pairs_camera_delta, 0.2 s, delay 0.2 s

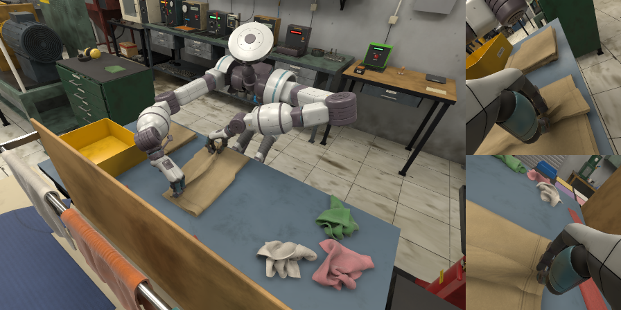R -244 155 1044, -3 81 59, 74 42 -53, 0, tips 23 53 151, 30 70 154, 6 66 152. L -86 -22 1335, -8 79 61, 94 27 -22, 5, tips 23 -49 150, 30 -73 152, 6 -76 153. Base. Camera 825, 5 -79 -61

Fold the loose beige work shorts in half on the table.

R: position x=+0 y=+0 z=+0 thumb thumb_x=+2 thumb_y=+20 thumb_z=-9 index index_x=-1 index_y=-17 index_z=-7 middle middle_x=+0 middle_y=-5 middle_z=-2 | L: position x=-4 y=+0 z=+1 grip=-5 thumb thumb_x=+1 thumb_y=-17 thumb_z=-6 index index_x=-1 index_y=+12 index_z=-3 middle middle_x=+0 middle_y=+7 middle_z=-2 | base forward=+0 left=+0 turn_left=+0.0
